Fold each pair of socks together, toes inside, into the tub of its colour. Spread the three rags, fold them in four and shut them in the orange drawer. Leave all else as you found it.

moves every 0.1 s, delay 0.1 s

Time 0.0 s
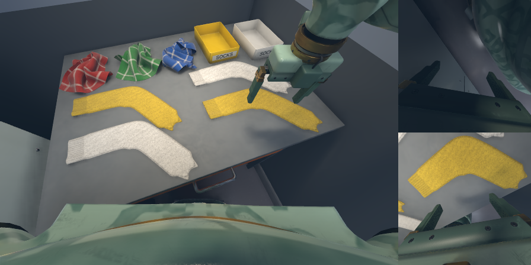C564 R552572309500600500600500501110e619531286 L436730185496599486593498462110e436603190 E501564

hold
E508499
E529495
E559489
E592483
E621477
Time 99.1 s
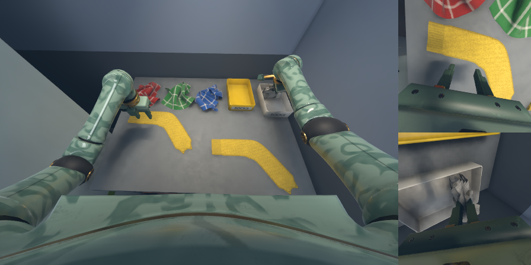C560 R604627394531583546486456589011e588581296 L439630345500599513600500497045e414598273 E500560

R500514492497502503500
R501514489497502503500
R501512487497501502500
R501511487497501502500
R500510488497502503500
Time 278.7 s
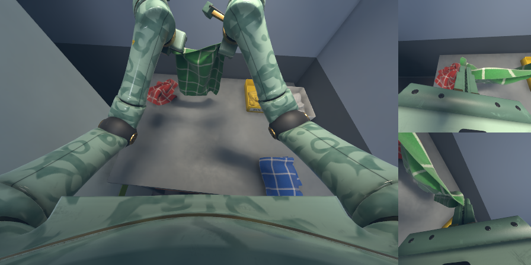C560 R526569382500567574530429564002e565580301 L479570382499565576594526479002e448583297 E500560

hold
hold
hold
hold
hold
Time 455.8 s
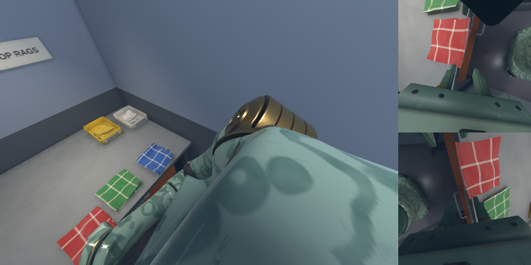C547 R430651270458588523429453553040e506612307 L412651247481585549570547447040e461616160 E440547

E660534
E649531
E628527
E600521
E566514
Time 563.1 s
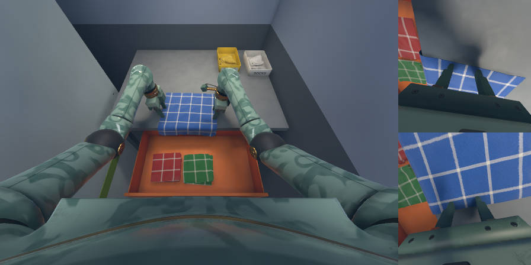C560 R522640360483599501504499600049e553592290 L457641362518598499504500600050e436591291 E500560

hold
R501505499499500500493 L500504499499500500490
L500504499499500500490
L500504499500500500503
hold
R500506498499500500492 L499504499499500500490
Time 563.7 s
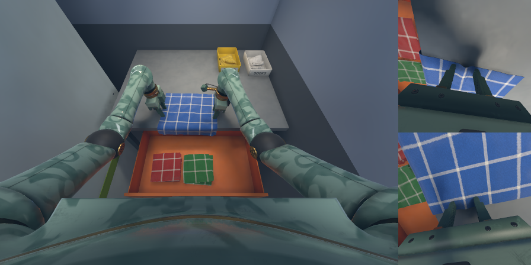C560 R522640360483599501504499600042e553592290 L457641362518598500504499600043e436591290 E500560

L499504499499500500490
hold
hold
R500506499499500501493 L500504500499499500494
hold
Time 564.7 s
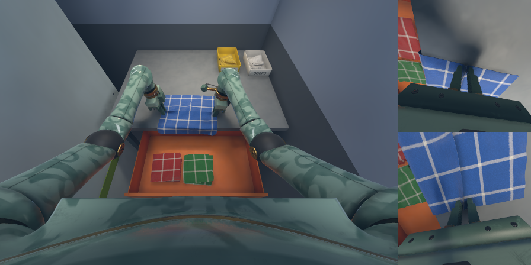C560 R522640360483598501504499600014e553592290 L457641362518598500504500600013e436591291 E500560

hold
L500504499500500500495
hold
hold
hold
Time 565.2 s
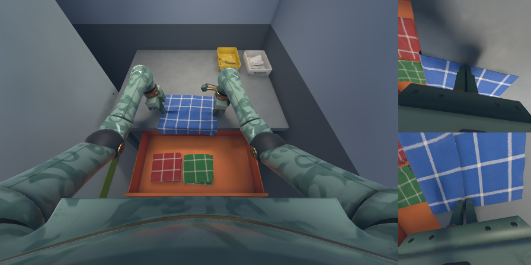C560 R522640360483598501504499600008e553592290 L457641362518598500504499600002e436591291 E500560

hold
hold
hold
hold
hold
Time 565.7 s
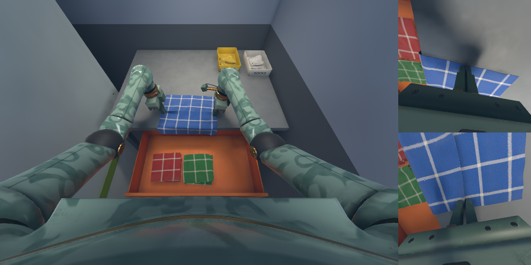C560 R522640360483598501504499600008e553592290 L457641362518598500504499600002e436591291 E500560

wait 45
R501503498 L500501499
R501500499 L500499499
R500499499 L500498499
R500498499 L500497499
R500498499500500500495
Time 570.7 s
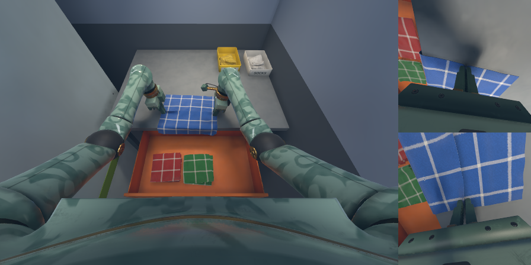C560 R522640359483598501504500600006e553592289 L457640361518598499504500600002e436591290 E500560

hold
hold
hold
hold
hold
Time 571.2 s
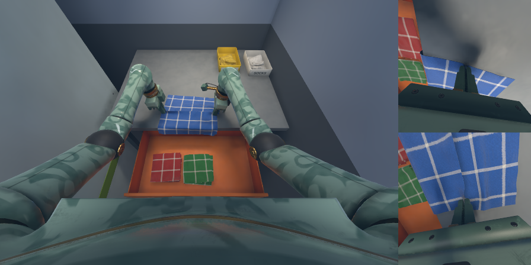C560 R522639359483598501504500600003e553592289 L457640361518598499504500600002e436591290 E500560

R500491500502500500500 L500490500502500500500
R500482501505500500500 L500481501505499500500
R500477502506499500500 L499476501506499500500
R500476502506499500500 L500475501506500500500
R500474505507499500500 L500473503506500500500
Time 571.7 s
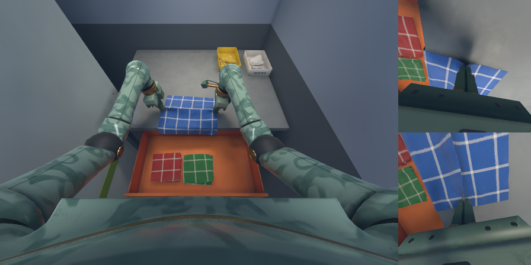C560 R522633360483598506503494600002e553594288 L457633362518598505503494600002e435592288 E500560

R500472507507499499500 L500472504507499500500
R500469510508499499500 L499469507508499500500
R500469511508499500500 L500469509508499500500
R500470513508499500500 L500470511508499499500
R501472515507499500500 L500473512507499499500
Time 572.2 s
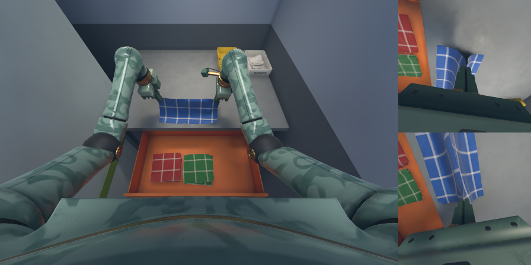C560 R522618364483597519502481598002e552593289 L457618365517597519502481598002e434592288 E500560

R500476516507499500500 L499476513507499500500
R500479517507499500500 L500479515507499500500
R501481518506499500500 L500481516506499500500
R500482520506499500500 L500482518506499500500
R500484522506499500500 L500484520506499500500
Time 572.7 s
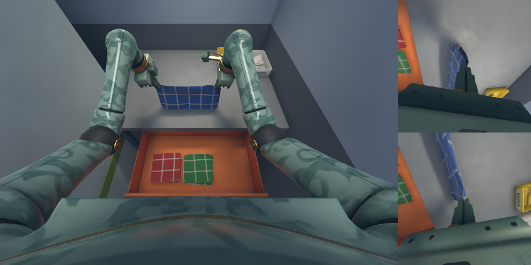C560 R522606372482594530500469595002e553587294 L456606372518594530500469595002e434588292 E500560

R500486521506500500500 L500487520505499500500
R501491513 L500491513
R501497504 L500497504502500500500
hold
hold
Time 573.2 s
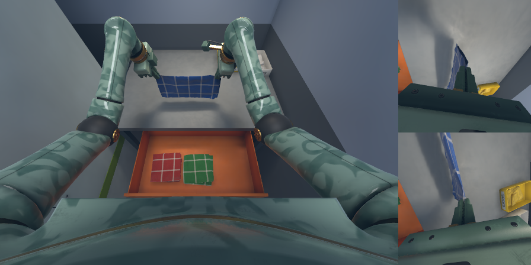C560 R522600380482591537499463593002e555581298 L456600380517591537499463593002e434583296 E500560

hold
hold
hold
hold
hold
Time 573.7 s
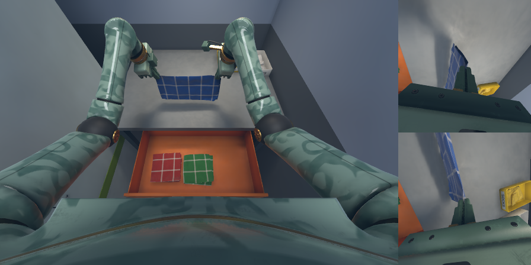C560 R522600380482591537499463593002e555581298 L456600380517591537499463593002e434583296 E500560

hold
hold
hold
hold
hold
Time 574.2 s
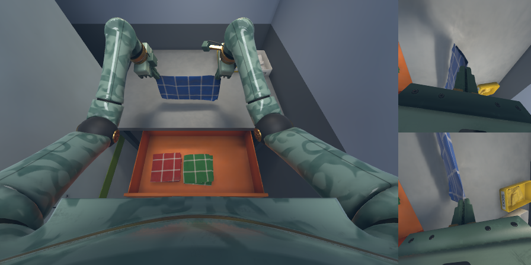C560 R522600380482591537499463593002e555581298 L456601380517591537499463593002e434583296 E500560

hold
hold
hold
hold
hold
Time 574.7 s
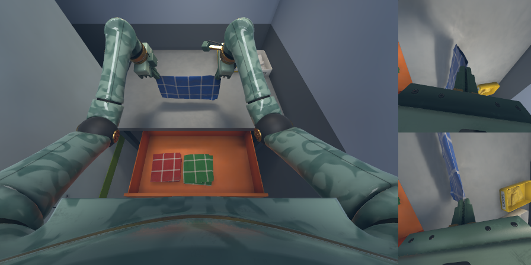C560 R522600380482591537499463593002e555581298 L456601380517591537499463593002e434583296 E500560

hold
hold
hold
hold
hold
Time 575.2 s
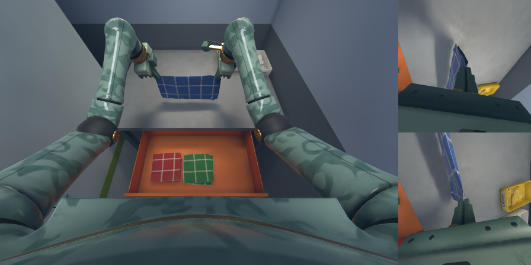C560 R522600380482591537499463593002e555581298 L456601380517591537499463593002e434583296 E500560

hold
hold
hold
R497510498 L498510498
R495520495 L496520495
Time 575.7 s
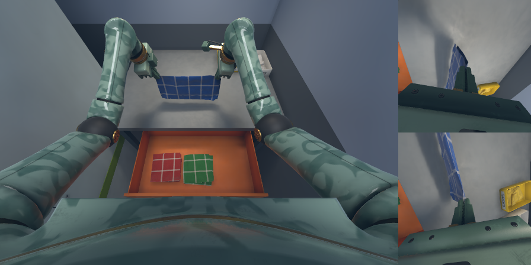C560 R522601380482591537499463593002e555581298 L456601380517591537499463593002e434583296 E500560

R496523485502500500500 L496523485502500500500
R499519476504500500500 L498519475504500500500
R500516473505499500500 L500516473505500500500
R500514477504499500500 L500514477504500500500
R500515481503500500500 L500514481503500500500e491516479
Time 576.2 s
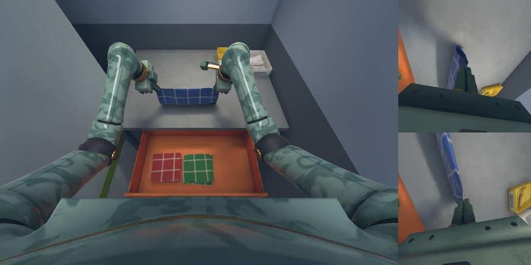C560 R520611371482589542499457591002e557593289 L455611370517589542499457590002e431594286 E500560

R500516481503500500500 L500515481503500500500e490515478
R500519476504500500500 L500519477504500500500
R500523472506500499500 L501523472505500500500
R500526470506500499500 L500526470506500500500
R500526470506500500500 L500526470506500500500
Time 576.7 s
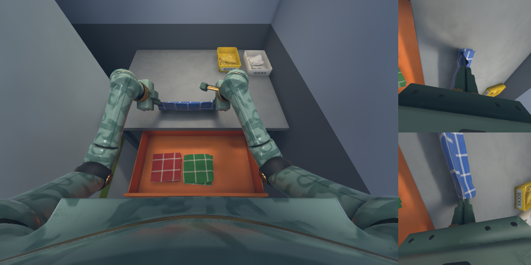C560 R521622359482586549499450587002e562604276 L455622358517586549499451587002e426604271 E500560

R500523472505500500500 L500524472506500500500
R500520475505500500500 L500521475505500500500
R500518478505500500500 L500518478505500500500
R500515481505499500500 L500515481504500500500
R500513483504499500500 L500513483504500500500
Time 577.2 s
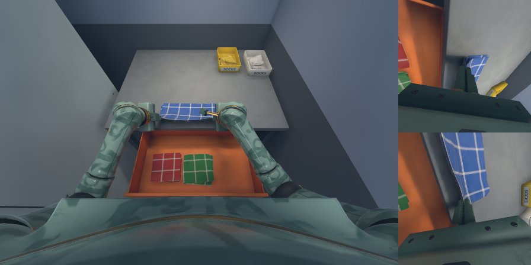C560 R521633346482581557499442582002e570612259 L456633345517580557499442582002e422611251 E500560

R500511484 L500510484503500500500
R500508486502500500500 L500508486502500500500
R500506489502500500500 L500506489502500500500
R500503493 L500503494
R500501497
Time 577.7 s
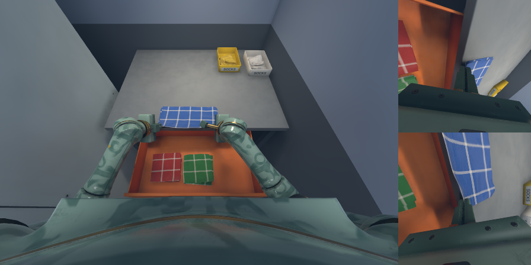C560 R521638339482578560499439579002e575614251 L456638338517578561499439579002e420612240 E500560

hold
hold
R500500500501500500510 L500500499500500500510
hold
R500500500500500500500
hold
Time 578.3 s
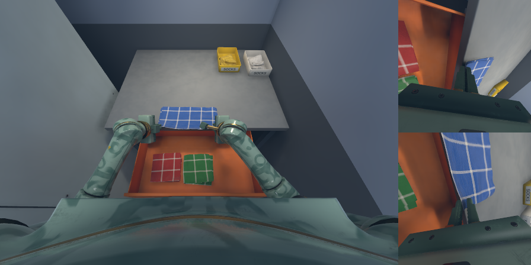C560 R521638338482577561499438579012e575614250 L456638338517578560499439579002e419612239 E500560

hold
hold
R500499500500500500512 L500499500500500500512
hold
hold
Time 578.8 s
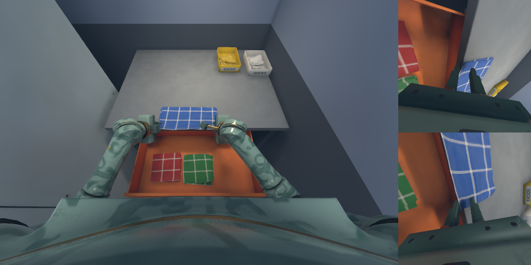C560 R521638338482578560499439579024e575614250 L456638338517578561499439579024e419612239 E500560

hold
R502497494500500500504 L499497495500500500504
R504493485 L497493485e492498488
R504486484499500500508 L496486484499500500508e492498491
R502478493497501500500 L497479493498500500500e497499505
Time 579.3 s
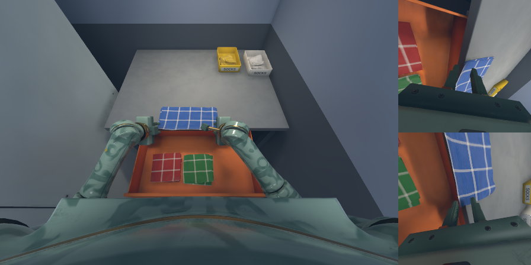C560 R522636334482578560499439579037e576614248 L455636334517578560499439579036e418612237 E500560

R500475503496501500508 L499476503496500500508e503500518
R500476508495500500500 L500476508495500500500e505499524
R500483508495497498500 L500479507495503503500
R499491509495492496500 L500486505496507506500
R499499511495488494503 L501491505497510509503
